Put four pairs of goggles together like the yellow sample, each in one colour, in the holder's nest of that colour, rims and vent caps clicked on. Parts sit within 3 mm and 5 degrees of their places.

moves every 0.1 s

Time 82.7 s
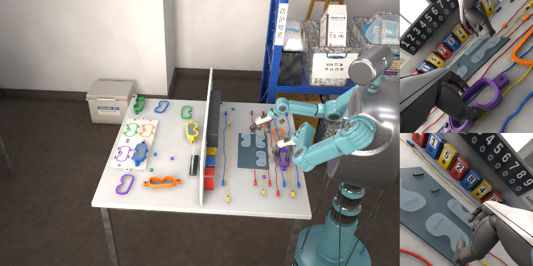C537 R586858729500600500400500509031t516515608i516579608m506543574e682810724 L613863690501600500599499489041t515482625i521426625m504426625e621806616

R498520489
R499513495e500501499
R500506499
hold
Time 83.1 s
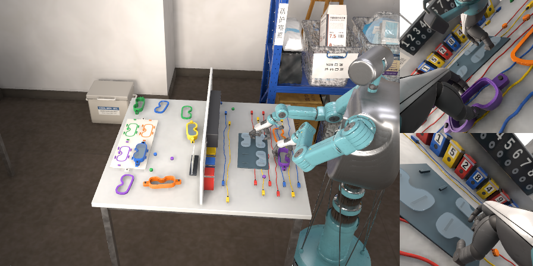C537 R585864727500600500400500509031t516515608i516579608m506543574e681811722 L613863690501600500599499489041t515482625i521426625m504426625e621806616

hold
hold
hold
R499503501501499500500
R497506501501498500500
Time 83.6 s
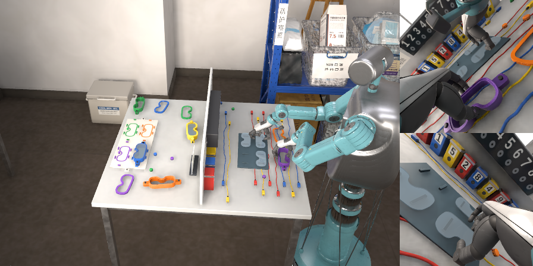C537 R585865727500600500400500508031t516515608i516579608m506543574e681811722 L613863690501600500599499489041t515482625i521426625m504426625e621806616

R497507501
R499506500t500502498i500497499
R500505500t501505498i501495499
R500505500
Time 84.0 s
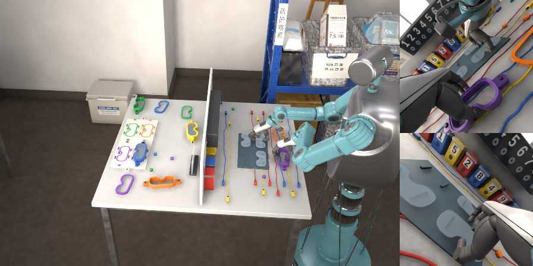C537 R585867727500600501400500507026t516518606i516575607m506543574e680811722 L613863690501600500599499489041t515482625i521426625m504426625e621806616

Rt501505500i501495500
Ri500495500
Rt500503500i500495500
Rt500498500i499500500
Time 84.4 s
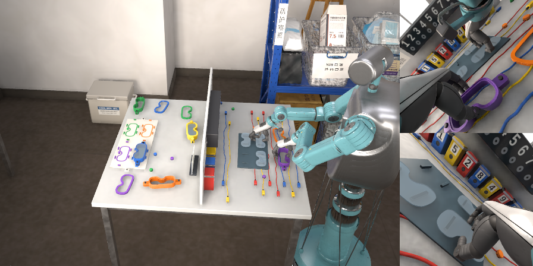C537 R584867727500600501400500507021t517521607i517571608m506543574e680811722 L613863690501600500599499489041t515482625i521426625m504426625e621806616

Rt500500499i500499499m500500499
Rt500503499i501497499m500500497
Rt500505499i501495498
Rm500500497
Ri500495499m500500497
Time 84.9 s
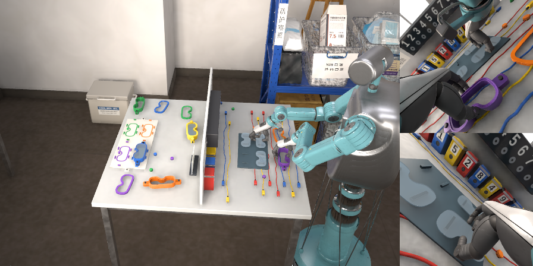C537 R584867727500600501400500507020t516522606i517570607m506544571e680811722 L613863690501600500599499489041t515482625i521426625m504426625e621806616

R501495500i500496500m500500497
R503486500m500500497
R509475499t500502499
R519466497
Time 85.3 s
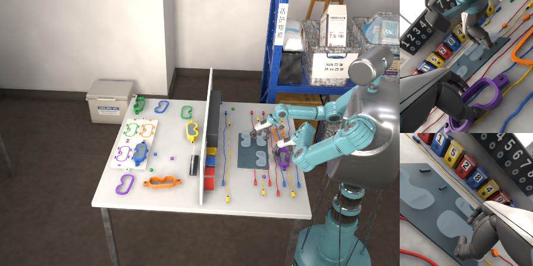C537 R586862727500600501400500507019t516522606i517570608m506544567e682811723 L613863690501600500599499489041t515482625i521426625m504426625e621806616

R528465496
R533469495
R530476495
R523483496
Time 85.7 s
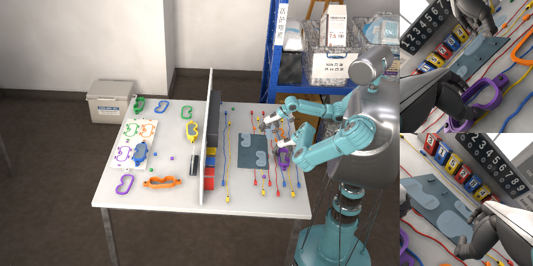C537 R598849725500600501400499507019t517523606i517570608m506544567e694814727 L613863690501600500599499489041t515482625i521426625m504426625e621806616

R514490498
hold
hold
R500500500
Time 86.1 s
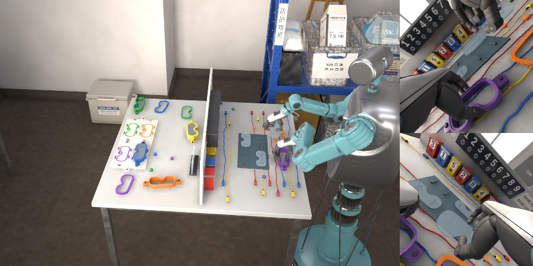C537 R602847724500600501400500507019t517523606i517570608m506544567e696814728 L613863690501600500599499489041t515482625i521426625m504426625e621806616

R500500500499500500500
hold
R500500500
hold
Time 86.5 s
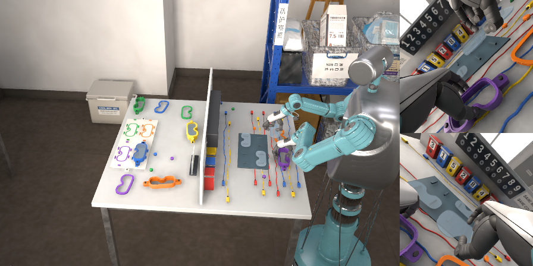C537 R602846724500600500400500507019t517523606i517570608m506544567e697814728 L613863690501600500599499489041t515482625i521426625m504426625e621806616

Le508506498
Le517512496
Le523515495
Le525514496
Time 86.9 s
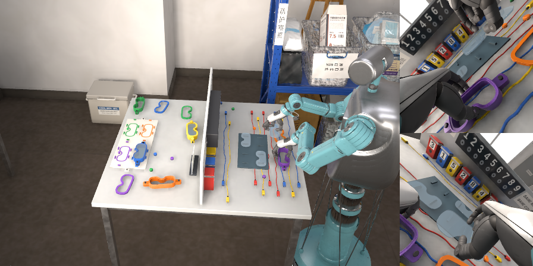C537 R602846724500600500400500507019t517523606i517570608m506544567e696814728 L613863690501600500599499489041t515482625i521426625m504426625e627810615

Le520511497
hold
hold
hold
